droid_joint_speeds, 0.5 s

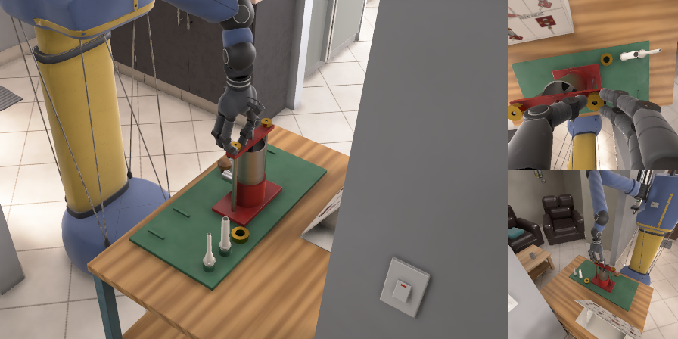R joints 116 30 -135 91 -58 21 -110, 859 -274 1140, 0 1 -100, -21 -98 -1, 19, tips 0 -21 175, 15 20 177, -15 21 177. Torso joints 894. Base. Camera 1561 -1261 2030, -42 65 -63, 82 58 5

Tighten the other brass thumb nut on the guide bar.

[-0.16, 0.10, 0.29, -0.05, -0.26, -0.13, 1.80, 0.97, 0.000, -0.007, 0.004, 0.000, 0.005, 0.003, 0.000, 0.007, 0.003, 0.001, 0.000, 0.000, 0.000]
